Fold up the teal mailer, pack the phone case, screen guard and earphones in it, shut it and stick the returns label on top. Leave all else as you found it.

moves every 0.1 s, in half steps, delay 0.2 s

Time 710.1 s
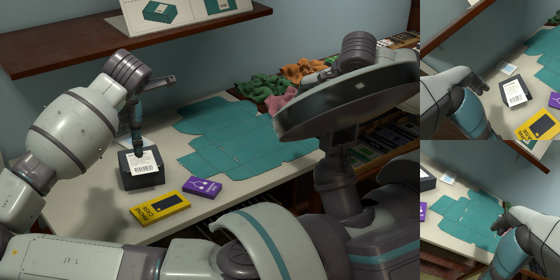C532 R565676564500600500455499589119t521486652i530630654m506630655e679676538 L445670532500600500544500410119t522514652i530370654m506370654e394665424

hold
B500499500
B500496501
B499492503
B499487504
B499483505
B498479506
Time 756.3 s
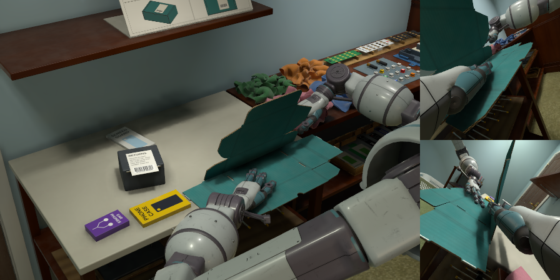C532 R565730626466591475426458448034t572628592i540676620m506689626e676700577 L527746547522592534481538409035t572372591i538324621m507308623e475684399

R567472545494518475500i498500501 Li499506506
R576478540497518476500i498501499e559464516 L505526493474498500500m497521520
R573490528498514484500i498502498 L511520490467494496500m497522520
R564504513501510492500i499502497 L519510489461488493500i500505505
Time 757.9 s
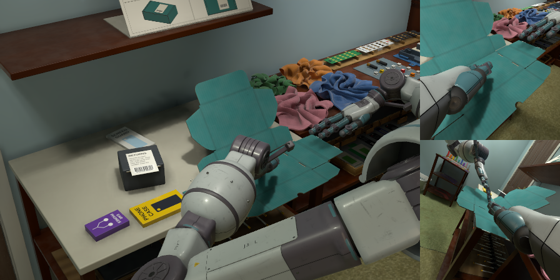C532 R606733617468594484412465467034t572628592i537675623m506689626e725697561 L542725547545589494526481405035t572372592i538323620m509311625e474685420

R531516449501502504500 L522488513450482475500m492527523
R529516450501502504500 L520490515448482475500m490526522
R528514452501502504500 L520492515448482475500m490525521
R522510467501502504500 L517502508457488478500m489525520
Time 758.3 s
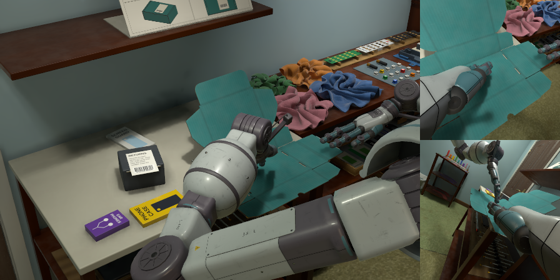C532 R612735607465593486413463469034t572628592i537675623m506689626e734696555 L545718550555582487536462415034t572372592i538323620m510312627e475685429

R508506487 Lm488524520
Lm487523519
L507526491m486522517
Lm486521517
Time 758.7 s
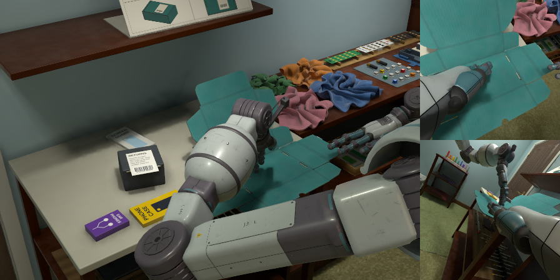C532 R615737601463592487413461469034t572628592i537675623m506689626e742695548 L547714553560578482540451423033t572372592i538323620m510314630e476683439

Lm485521516
R500502502 Lm485520515
R500502502 Lm485519515
R500502502 Lm485518514
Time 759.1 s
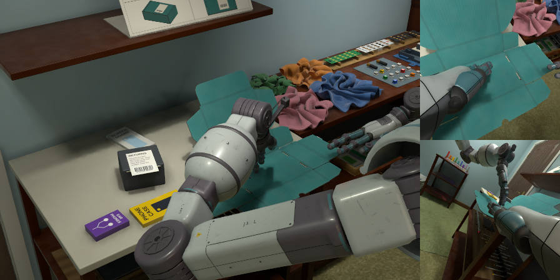C532 R615737601463592487413461469034t572628592i537675623m506689626e742695549 L547714553560578482540452422033t572372592i538323620m509314630e476683439

R500502502 Lm484517513
Lm484516513
Lm484515512
R505508493
R523530464499498504500e530496472 Lm484515512
R536554440495498511500e543506446 Lm484514511
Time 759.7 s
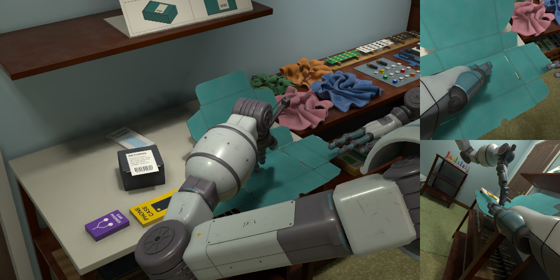C532 R616737601463592487413461469034t572628592i537675623m506689626e742695548 L547714553560578482540452422033t572372592i538323620m507313629e476683439

R533576435494500515500 L505526489475498483500m484513511
R521582445494502517500 Lm484513511
R500570454494504513500 Lm484514511
R476548455495504509500 Lm484514512
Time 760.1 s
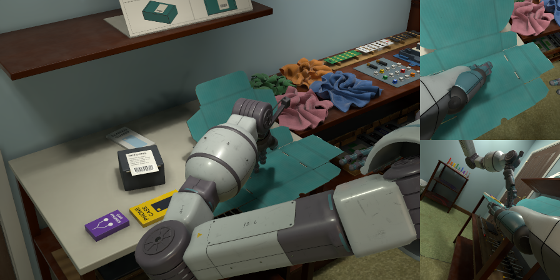C532 R623751587453587484418451471034t572628592i537675623m506689626e749700534 L548714552560578481539451422034t572372592i538323620m507311627e476684439

R446526447499504504500e489526479
R423508438 L501528492m484513511
R414500435500502498500
R419498437500504500500
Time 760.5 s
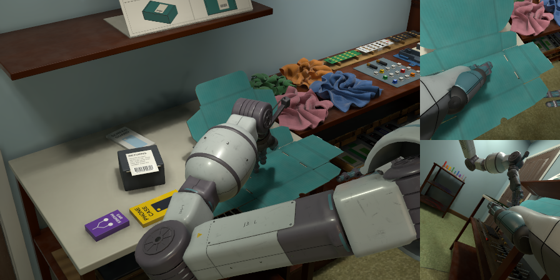C532 R612757576449585484419447474034t572628592i537675623m506689626e747707529 L548714552560578481539451422034t572372592i538323620m506311627e476684439

R430496447
R446486461500502500500e487508508
R470464484e499486522 Lm484512510
R487442506501500496500e507470535
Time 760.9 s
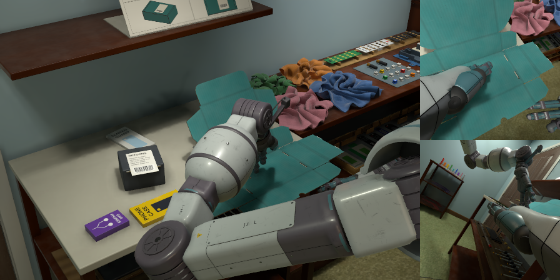C532 R598756564450585485418447476034t572628592i537675623m506689626e742711529 L548714552560578481539451422034t572372592i538323620m506311627e476684439

R489426524503500490500
R483420539504500483500m499502497
R475426552507500477500m498503496 Lm484512510
R470438561508500473500m498504495
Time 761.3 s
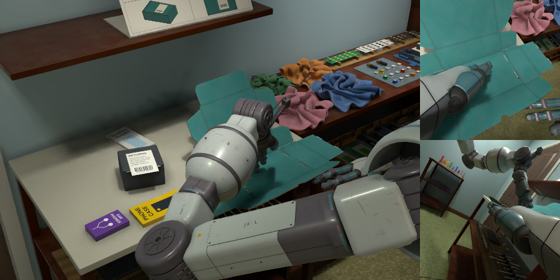C532 R596742567456589487415454474032t572628592i537675623m508687629e743703540 L548714552560578481539451422035t572372592i538323620m506311626e476684439

R467452565508500469500
R468468563508502467500m495505494
R473486552506504473500 Lm484512510
R481498535503504481500m493504495
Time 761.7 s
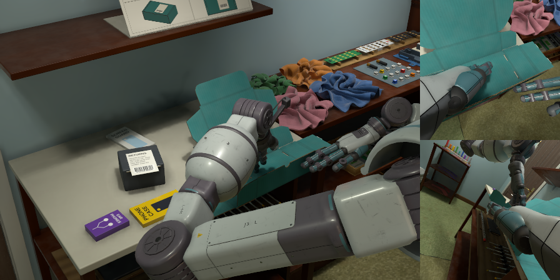C532 R591732579477597493408476470033t572628592i537675623m511688627e731697557 L548714552560578481539451422035t572372592i538323620m506311626e476684439

R494500513m492503497
R507496491498504500500m491502498
R524498468497504506500m491501499 Lm484511509
R541500460497504506500m493499501
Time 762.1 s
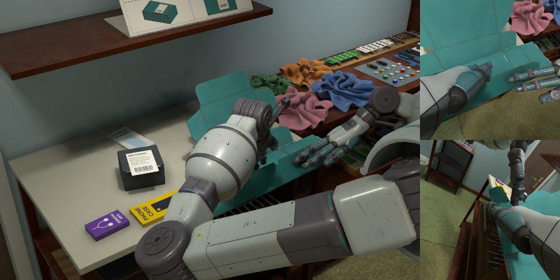C532 R590730581483598495406482470035t572628592i537675623m508693622e728696560 L548714552560578481539451422034t572372592i538323620m506311626e476684439

R554508470m495498502
R565514489m497497503
R574518506499502496500m499497503 Lm484511510
R580518521501500490500m502498502
